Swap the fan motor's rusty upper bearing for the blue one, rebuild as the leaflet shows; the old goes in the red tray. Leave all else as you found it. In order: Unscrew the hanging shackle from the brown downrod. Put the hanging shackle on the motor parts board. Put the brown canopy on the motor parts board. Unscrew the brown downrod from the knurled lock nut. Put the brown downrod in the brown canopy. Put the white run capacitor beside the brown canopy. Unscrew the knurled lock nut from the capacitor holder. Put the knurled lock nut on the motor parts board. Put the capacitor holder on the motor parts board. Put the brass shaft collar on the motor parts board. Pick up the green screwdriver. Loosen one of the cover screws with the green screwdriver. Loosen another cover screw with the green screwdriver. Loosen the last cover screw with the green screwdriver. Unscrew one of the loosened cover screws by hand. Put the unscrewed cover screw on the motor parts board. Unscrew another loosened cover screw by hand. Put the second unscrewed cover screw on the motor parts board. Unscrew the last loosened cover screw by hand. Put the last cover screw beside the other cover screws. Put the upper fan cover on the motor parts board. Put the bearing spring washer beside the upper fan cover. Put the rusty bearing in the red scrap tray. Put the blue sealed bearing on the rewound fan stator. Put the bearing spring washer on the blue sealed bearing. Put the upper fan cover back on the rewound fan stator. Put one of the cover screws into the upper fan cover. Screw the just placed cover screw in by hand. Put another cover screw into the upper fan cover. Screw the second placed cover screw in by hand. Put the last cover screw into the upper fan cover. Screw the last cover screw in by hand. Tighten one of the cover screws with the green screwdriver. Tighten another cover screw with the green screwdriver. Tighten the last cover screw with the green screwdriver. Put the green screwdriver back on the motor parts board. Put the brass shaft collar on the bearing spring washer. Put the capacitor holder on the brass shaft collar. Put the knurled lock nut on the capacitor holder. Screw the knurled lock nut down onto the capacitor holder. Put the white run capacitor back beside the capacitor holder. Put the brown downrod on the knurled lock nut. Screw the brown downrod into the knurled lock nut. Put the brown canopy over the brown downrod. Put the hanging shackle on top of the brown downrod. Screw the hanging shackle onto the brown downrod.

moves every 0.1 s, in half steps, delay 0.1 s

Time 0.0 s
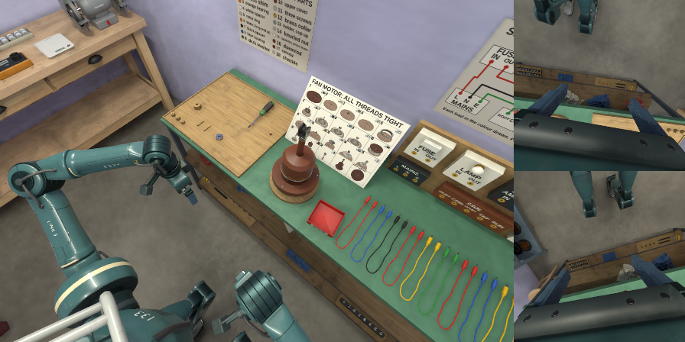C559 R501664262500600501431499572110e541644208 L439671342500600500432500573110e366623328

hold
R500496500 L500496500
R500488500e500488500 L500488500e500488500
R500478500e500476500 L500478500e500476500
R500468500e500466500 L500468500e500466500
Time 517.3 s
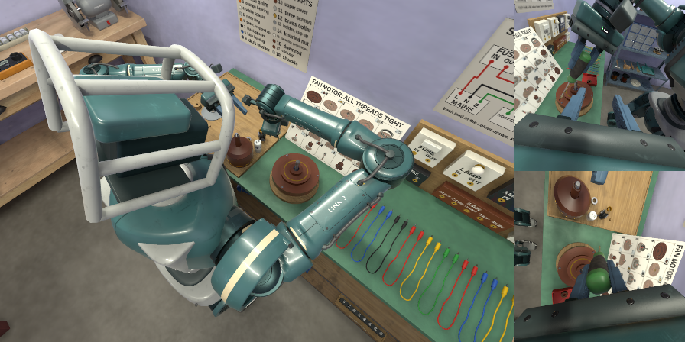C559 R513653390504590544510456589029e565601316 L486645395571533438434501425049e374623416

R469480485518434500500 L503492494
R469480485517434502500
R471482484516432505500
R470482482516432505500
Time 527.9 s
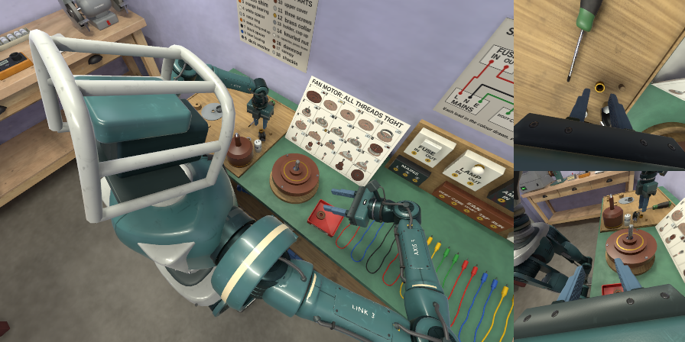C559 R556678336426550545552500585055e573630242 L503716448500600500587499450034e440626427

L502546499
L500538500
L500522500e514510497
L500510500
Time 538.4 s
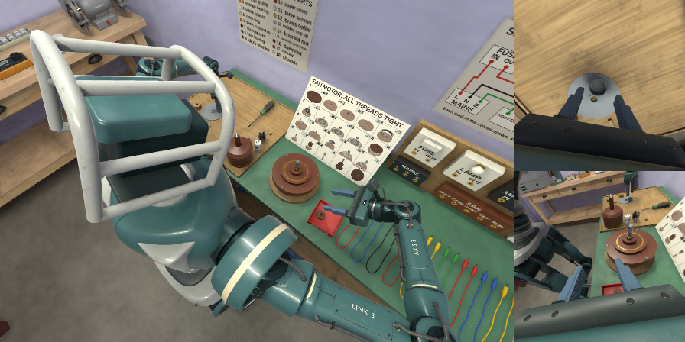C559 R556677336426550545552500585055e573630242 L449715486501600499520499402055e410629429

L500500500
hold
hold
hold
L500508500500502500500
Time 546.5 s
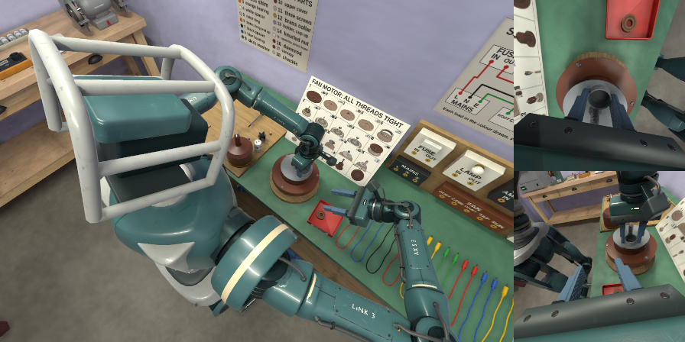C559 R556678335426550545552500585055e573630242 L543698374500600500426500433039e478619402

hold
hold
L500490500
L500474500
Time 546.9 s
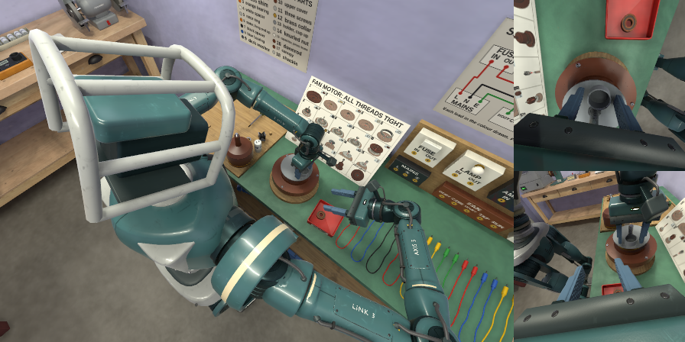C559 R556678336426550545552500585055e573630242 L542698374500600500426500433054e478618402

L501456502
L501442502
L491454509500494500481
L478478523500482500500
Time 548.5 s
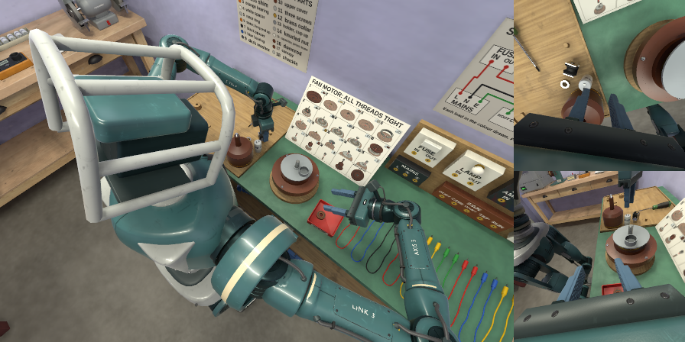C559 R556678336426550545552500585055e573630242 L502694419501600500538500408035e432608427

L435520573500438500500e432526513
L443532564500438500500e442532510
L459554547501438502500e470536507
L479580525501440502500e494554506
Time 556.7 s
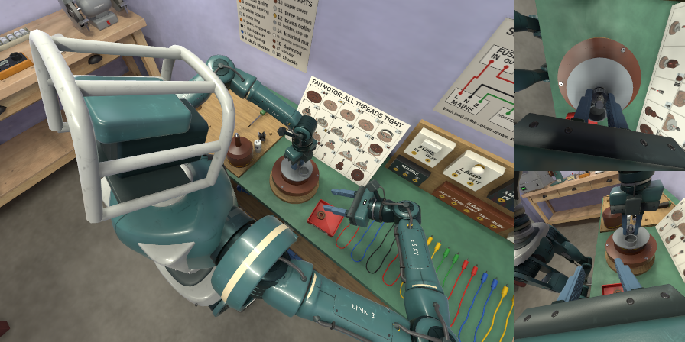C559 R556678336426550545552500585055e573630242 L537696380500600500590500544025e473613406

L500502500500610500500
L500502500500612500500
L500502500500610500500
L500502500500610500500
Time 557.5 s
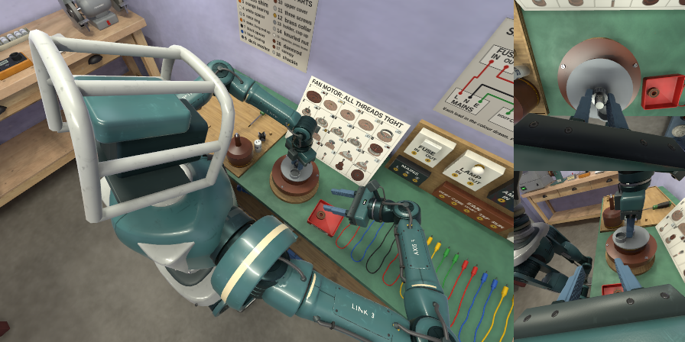C559 R556678336426550545552500585055e573630242 L537696380500600500539501408025e472618408

L502502499499610498500e497504504
L502502499499610498500
L504502498499612498500
L503502496498610501500
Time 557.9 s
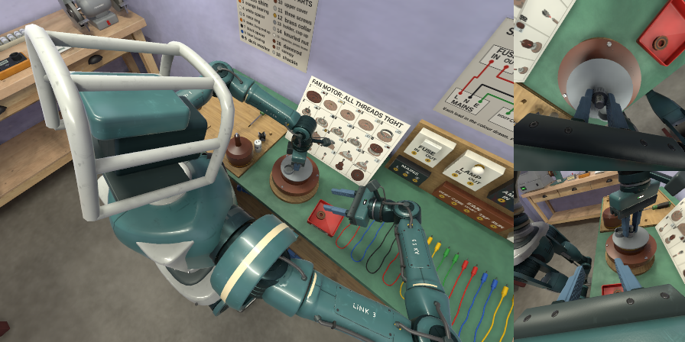C559 R556678336426550545552500585055e573629242 L537696380500600501460501409025e471619409

L503502496498610501500
L503502496497612499500
L503502496497610499500
L500502496500610500500
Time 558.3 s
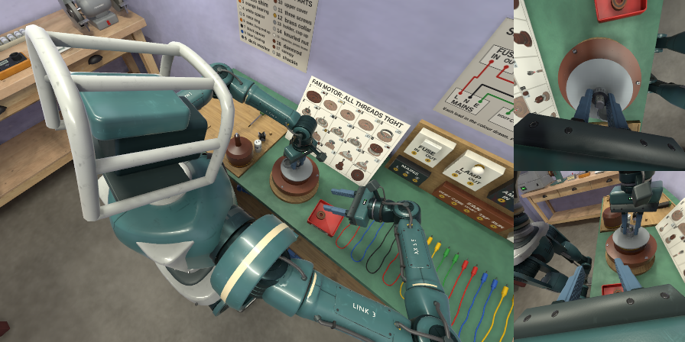C559 R556678336426550545552500585055e573629242 L537696380500600500406500466025e471621409

L500502496500612500500
L501502497498610501500
L501502497498612501500
L500502496498610501500
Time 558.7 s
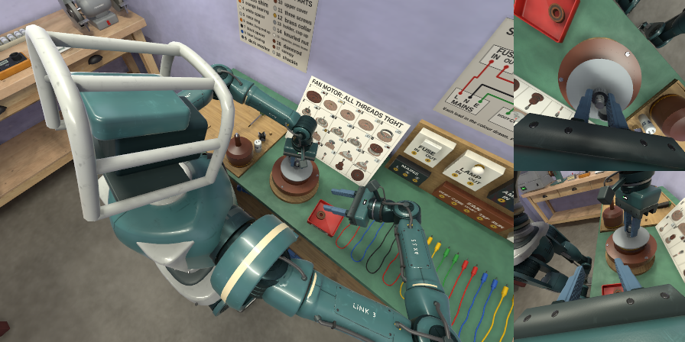C559 R556678336426550545552500585055e573629242 L537697380500600501411500545025e471622409

L500502496498612501500
L501502497498610501500
L499502498500608500500
L499502498500612500500
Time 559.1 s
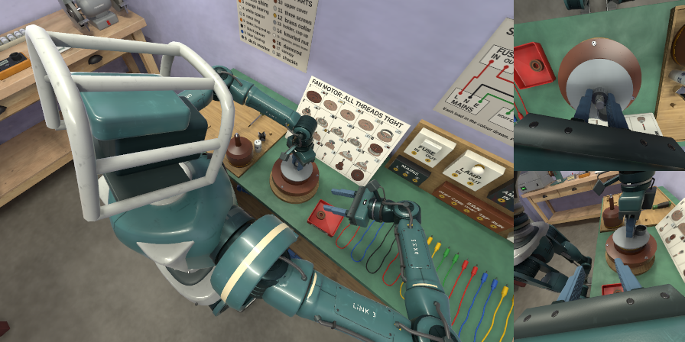C559 R556678336426550545552500585055e573629242 L537697380500600501472499596025e471623410

L499502498498596501515
L499502498498520501510
L500502500500438500500e502494499
L500500500500398500500
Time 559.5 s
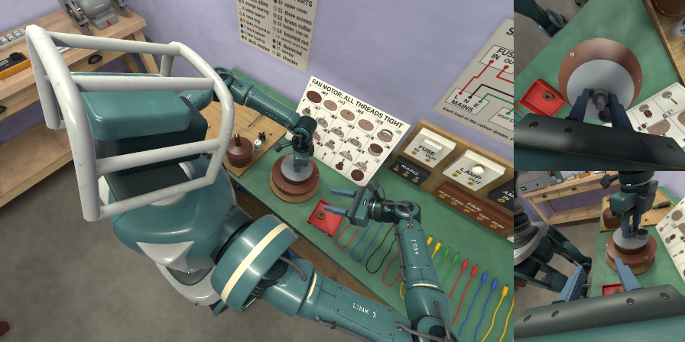C559 R556678336426550545552500585055e573630242 L537697380500600500489500599035e471623409

L502498499500392500500
L500500500500390500500
L500500500500390500500
L500500500500392500500
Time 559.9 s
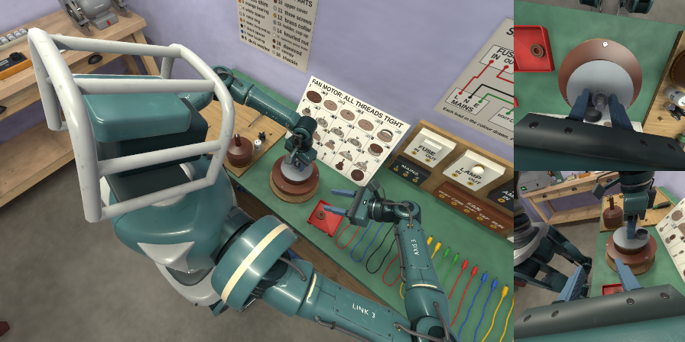C559 R556677336426550545552500585055e573630242 L537697380500600500420500560035e471623409

Re500502500 L500500500500390500500e502490499
L500500500500390500500
L500500500500390500500
L500500500500390500500
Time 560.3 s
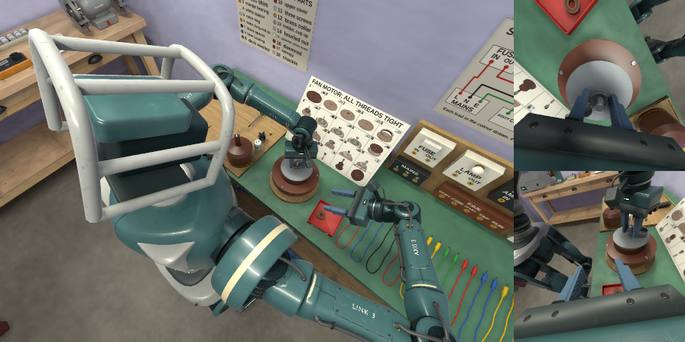C559 R556678336426550545552500585055e573630242 L537697380500600500404500474035e471621409

L500500500500388500500
L500500500500390500500
L500500500500390500500
L500500500500392500500
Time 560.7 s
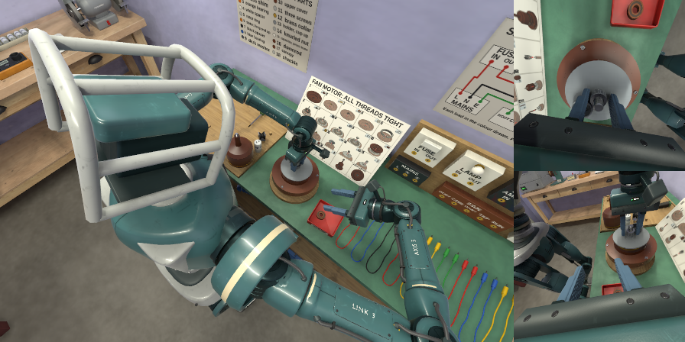C559 R556678336426550545552500585055e573630242 L537697380500600500444500417035e471621409

L500500500500390500500e503486496
L500500500500390500500
L500500500500390500500
L498500501500390500500
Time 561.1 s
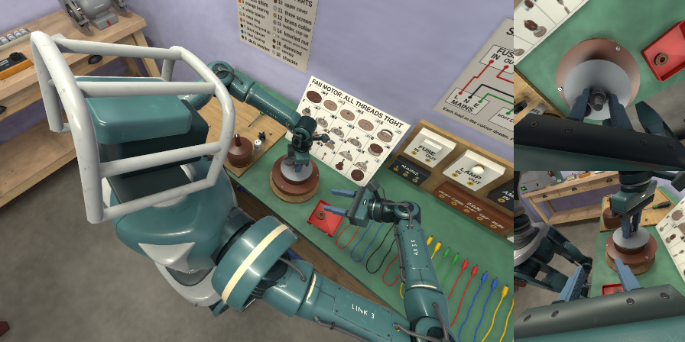C559 R556678335426550545552500585055e573631242 L537697379500600500523499403035e472618408

L499500503501392502500
L501500502501390502500
L500500500500390500500
L499500498500390500500
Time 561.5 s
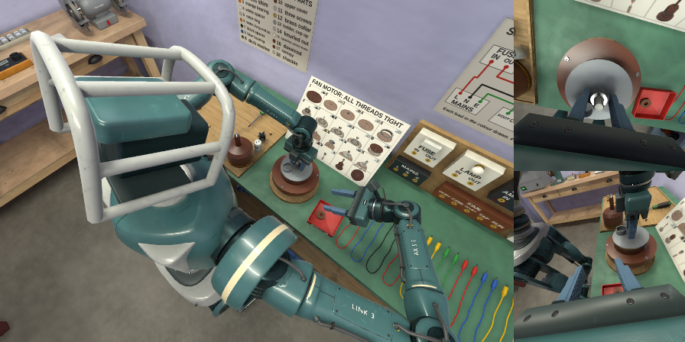C559 R556678336426550545552500585055e573630242 L537697380500600500591500458035e472617408

L500500500500392500500
L500500500500390500500
L500500500500390500500
L502500499500392500500e505484493
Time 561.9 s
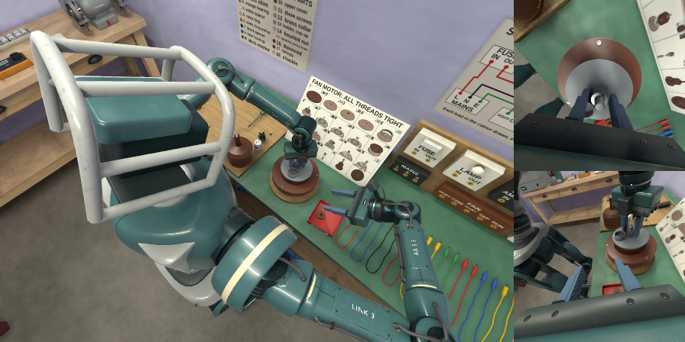C559 R556678336426550545552500585055e573630242 L537697380500600500596500528035e473615407

L500500500500398500500
L500500500500436500500
L500500500500476500500
hold
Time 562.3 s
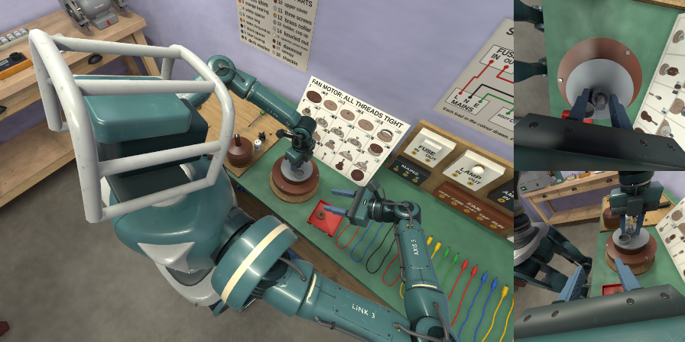C559 R556678336426550545552500585055e573630242 L537697380500600500571500570035e473613406

hold
L500500500500546500484
L500500500500590500500
L500500500500610500500
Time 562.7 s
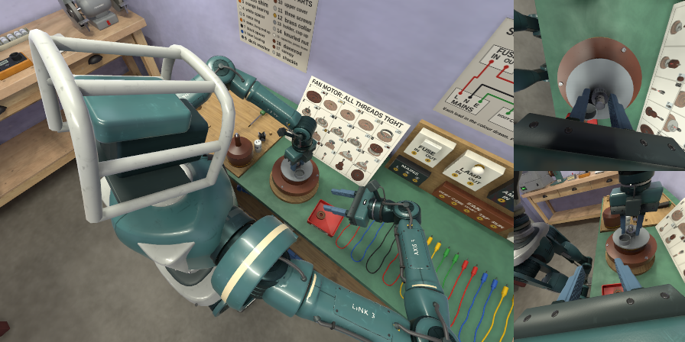C559 R556678336426550545552500585055e573630242 L537697380500600500590500544026e473614407

L500500500500610500500
L500500500500608500500
L500500500500610500500
L500500500500610500490
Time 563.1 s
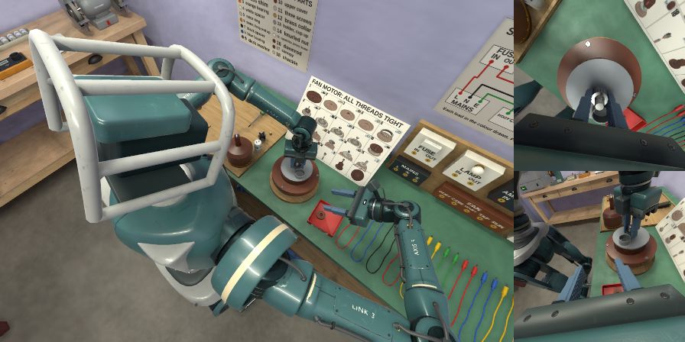C559 R556678336426550545552500585055e573630242 L537697380500600500594500465025e472617408

L500500500499612498500
L502500499499612498500
L502500499499608498500
L502500499499610498500
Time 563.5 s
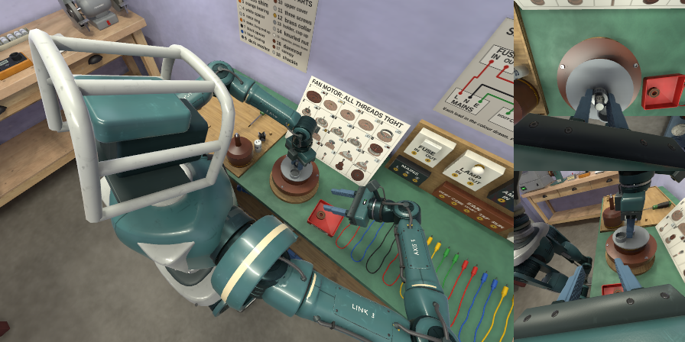C559 R556678336426550545552500585055e573630242 L537697380499600500539500408025e472619408

L502500499499610498500e498500501
L502500499499610498500
L501500497499612498500
L501500497499610498500
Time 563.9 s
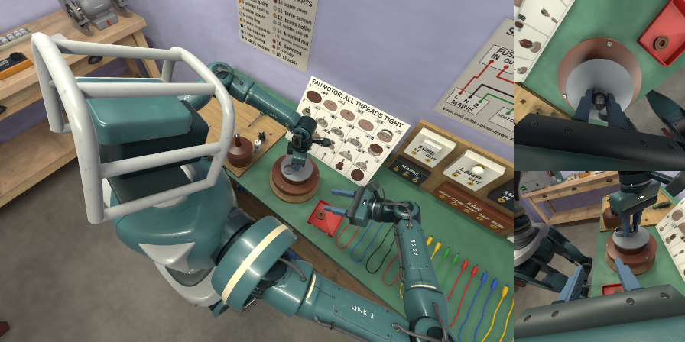C559 R556678336426550545552500585055e573631242 L537697380500600501459500409025e471620409

L503500496497608499500
L503500496498610501500
L501500497498610501500
L501500497498610501500
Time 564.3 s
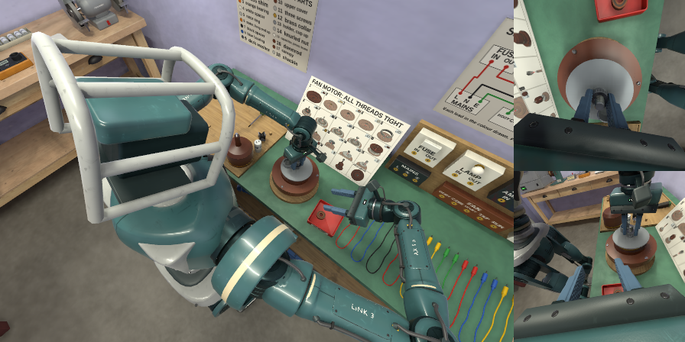C559 R556678336426550545552500585055e573631242 L537697380500600500406500467025e471622409

L500500496500608500500
L500500496500612500500
L500500496498610501500e500500500
L501500497498610501500
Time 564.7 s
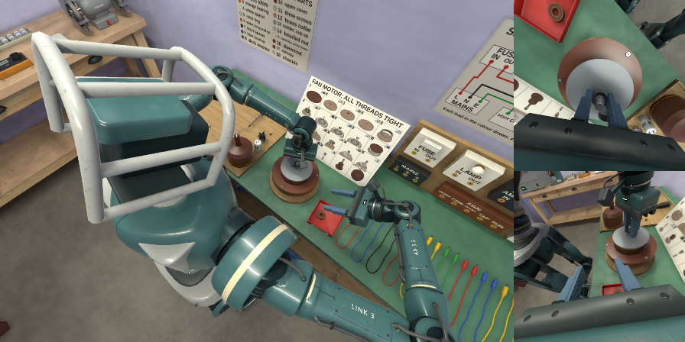C559 R556677336426550545552500585055e573630242 L537697380500600501411500545025e471623409

L501500497498612501500
L499500498498610501500
L499500498500610500500
L498500496500610500500
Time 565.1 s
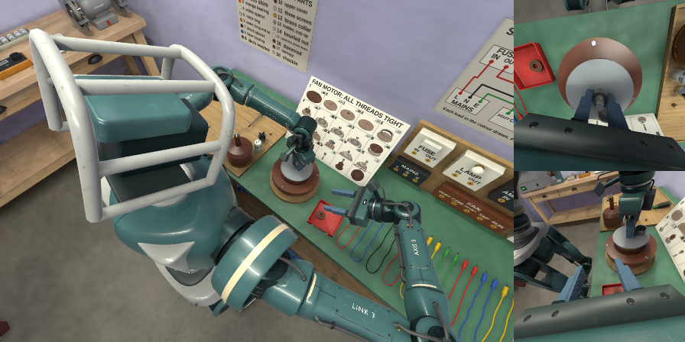C559 R556678336426550545552500585055e573630242 L537697380500600500472500596025e471623410

L499500498500596500514
L499500498498520501510
L500500500498438501500
L501500502500398500500e502492499
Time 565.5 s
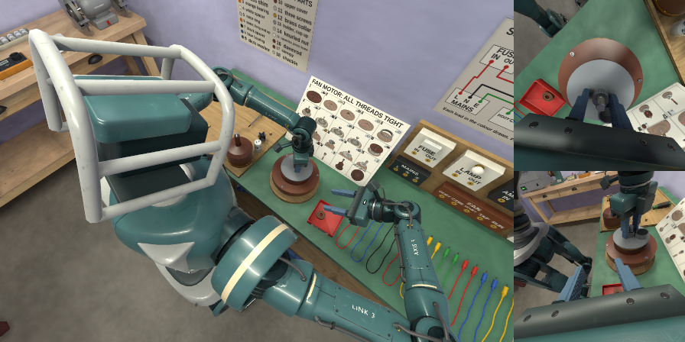C559 R556678335426550545552500585055e573630242 L537697380500600500489500599035e471624410

L500500500500390500500
L500498500500390500500
L498500501500390500500
L500500500500390500500
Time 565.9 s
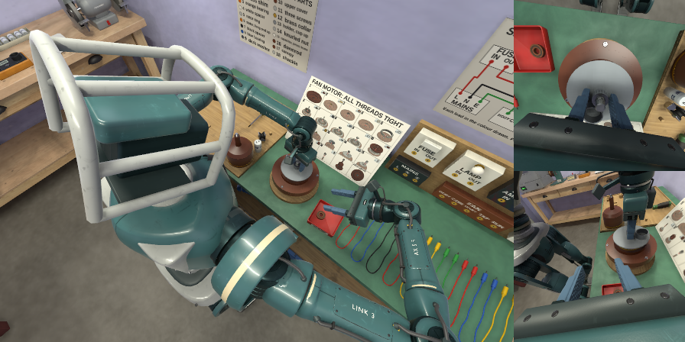C559 R556678336426550545552500585055e573630242 L537697380500600500414500552035e471623409

L500500500500390500500
L500500500500390500500
L500500500500392500500e500492500
L500500500500390500500
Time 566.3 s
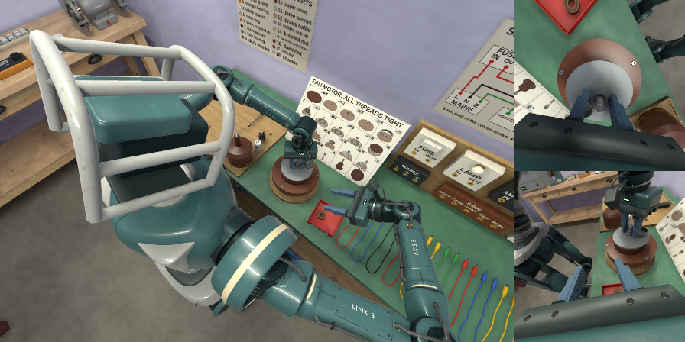C559 R556677336426550545552500585055e573630242 L537697380500600500403500474035e471622409

L500500500500390500500
L500502500500388500500
Re500502500 L501500502500390500500e501488497
L500500500500390500500
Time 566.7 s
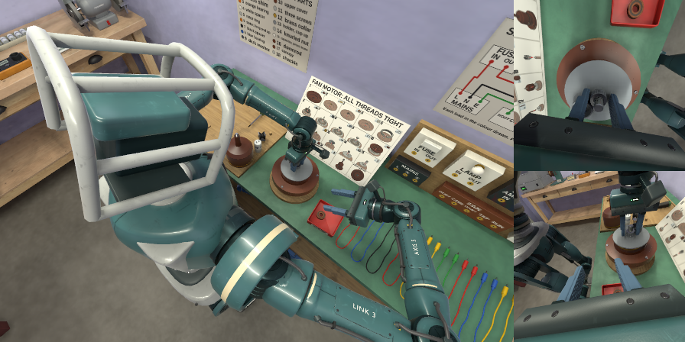C559 R556678336426550545552500585055e573630242 L537697380500600500445500416035e471621409

L500498500500392500500
L500498500500390500500
L500500500500390500500
L500500500500390500500
